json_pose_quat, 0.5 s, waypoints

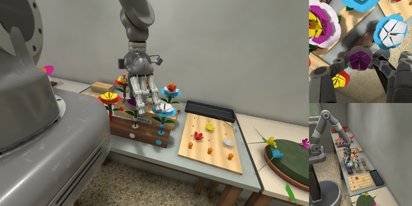R 455 -23 182, -3 -2 -100, -72 -69 4, 69, tips 0 -47 176, 30 115 165, 0 45 178, -30 115 165. Base. Camera -23 -204 451, 85 19 -49, 27 -96 8
{"arm": {"position": [0.455, -0.023, 0.182], "rotation": [0.017, 0.920, -0.391, -0.008], "gripper": 0.069, "thumb": [0.000, -0.047, 0.176], "index": [0.030, 0.115, 0.165], "middle": [0.000, 0.045, 0.178], "ring": [-0.030, 0.115, 0.165]}, "base": [0.000, 0.000, 0.000]}

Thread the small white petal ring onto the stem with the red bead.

{"arm": {"position": [0.457, -0.030, 0.222], "rotation": [0.017, 0.919, -0.393, -0.008], "gripper": 0.072, "thumb": [0.000, -0.048, 0.176], "index": [0.030, 0.124, 0.158], "middle": [0.000, 0.046, 0.178], "ring": [-0.030, 0.124, 0.158]}}
